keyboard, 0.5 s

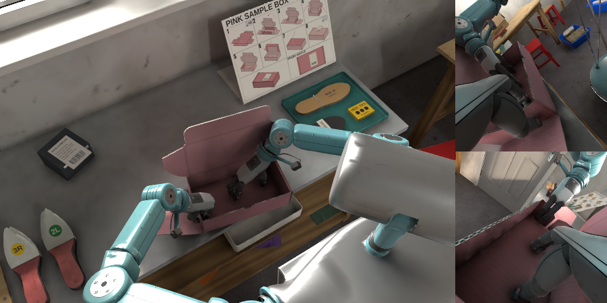R 65 1134 636, 1 100 -6, -90 -2 -43, 81, tips 12 1 125, 21 99 126, 4 95 125. L -74 1122 536, -2 100 0, -86 -2 -50, 0, tips 14 -32 123, 20 -43 122, 5 -46 123. Base. Camera 1931, 0 82 57, 100 0 0

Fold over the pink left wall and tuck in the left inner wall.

R> z3 thumb 0 -1 0 L> a1 f6 s1 k2 j3 index 0 -1 2 middle 0 -1 1
